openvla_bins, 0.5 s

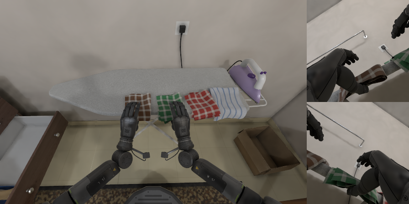R 91 47 673, -21 -59 78, -5 -79 -61, 81, tips 15 -2 125, 21 94 126, 4 94 125, -12 95 122, -28 96 107. L -76 49 673, 20 -58 79, -5 80 60, 81, tips 15 1 124, 21 -95 125, 4 -95 125, -13 -95 122, -28 -96 106. Base. Head 0 49. Camera 1438, 0 -65 -76

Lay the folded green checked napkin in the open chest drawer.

128 126 122 128 128 128 216 128 128 128 128 128 128 128 128 128 128 128 128 128 128 128 128 126 122 128 128 128 214 128 128 128 128 128 128 128 128 128 128 128 128 128 128 128 128 128 128 128 128
